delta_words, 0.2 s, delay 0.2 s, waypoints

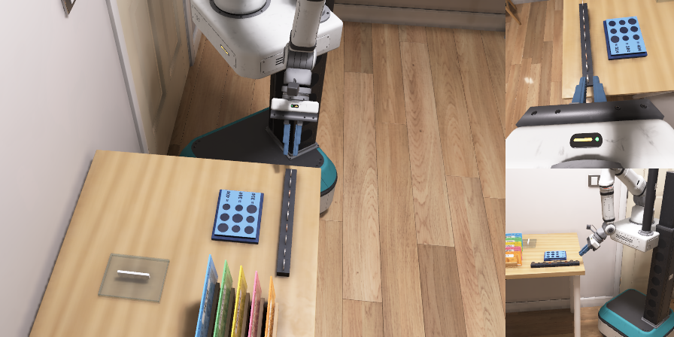R 94 1049 892, -8 70 -71, -99 -1 11, 12. Base. Camera 1123, 0 78 62, 100 0 0

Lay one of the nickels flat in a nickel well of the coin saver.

R right 2 down 32 near 14 tipaway 0 B500500500
